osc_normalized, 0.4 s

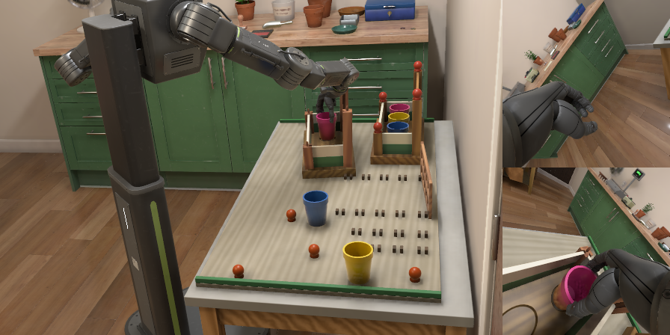R 581 -58 124, -6 1 -100, 13 99 1, 63, tips 14 1 105, 18 79 106, 3 75 105, -8 34 55, -18 33 50. L 241 496 248, -1 3 -100, -90 -43 0, 16, tips 12 -25 105, 20 -53 106, 5 -54 105, -8 -34 56, -18 -33 50. Base. Camera -662 -1671 910, 45 79 -43, 84 -54 -10

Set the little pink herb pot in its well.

[0.002, 0.002, -0.036, 0.000, 0.000, 0.000, -0.52, 0.001, -0.052, -0.003, 0.000, -0.006, 0.000, -0.002, 0.042, 0.005, 0.000, 0.000, 0.000, 0.000, 0.000, 0.000, 0.000, 0.000, 0.000, 0.000, 0.000, 0.000, 0.62, 0.000, 0.000, 0.000, 0.000, 0.000, 0.000, 0.000, 0.000, 0.000, 0.000, 0.000, 0.000, 0.000, 0.000, 0.000, 0.000, 0.000, 0.000]
